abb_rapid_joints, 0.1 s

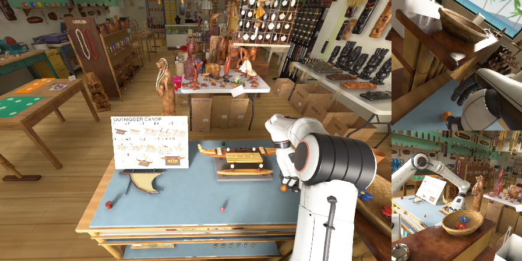R joints -6 38 83 -59 108 119, 608 -53 91, 6 -8 -100, -75 -66 1, 36, tips 21 38 177, 33 95 178, 9 95 178, -14 57 94, -30 55 85. Torso joints 519. Base. Camera 22 190 758, 72 30 -62, 38 -92 0
MoveAbsJ [-6.5,38.0,82.7,-59.0,108.4,119.0], vmax, fine, tool0;
g_MoveTo 36.3;
Set_thumb [21.2,37.5,176.8];
Set_index [33.3,95.4,177.9];
Set_middle [9.0,94.8,177.7];
Set_ring [-14.0,56.9,94.3];
Set_little [-30.0,55.4,84.6];
Set_torso [519.0];
Set_base [0.0,0.0,0.0];

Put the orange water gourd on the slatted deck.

MoveAbsJ [-5.9,38.5,81.8,-58.6,109.0,116.0], vmax, fine, tool0;
g_MoveTo 36.1;
Set_thumb [21.2,37.6,176.8];
Set_index [33.3,95.5,177.9];
Set_middle [8.9,94.7,177.8];
Set_ring [-14.1,57.1,94.7];
Set_little [-30.3,56.1,84.9];
Set_base [0.0,-0.1,0.0];
